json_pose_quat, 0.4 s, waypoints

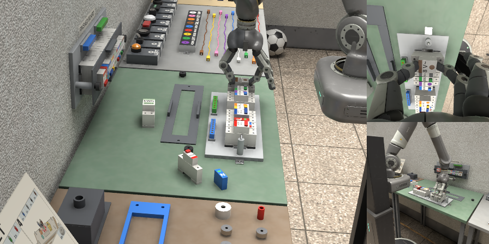R 362 -258 95, -1 0 -100, -100 -1 1, 37, tips 0 -32 175, 30 94 176, 0 28 177, -30 96 176. Camera 417 1530 837, 7 -89 -45, -100 -9 4
{"arm": {"position": [0.362, -0.258, 0.095], "rotation": [0.006, 0.711, -0.704, -0.003], "gripper": 0.037, "thumb": [0.000, -0.032, 0.175], "index": [0.030, 0.094, 0.176], "middle": [0.000, 0.028, 0.177], "ring": [-0.030, 0.096, 0.176]}}

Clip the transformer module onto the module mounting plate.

{"arm": {"position": [0.363, -0.257, 0.080], "rotation": [0.006, 0.708, -0.707, -0.003], "gripper": 0.022, "thumb": [0.000, 0.000, 0.162], "middle": [0.000, -0.019, 0.154], "ring": [-0.030, 0.095, 0.176]}}
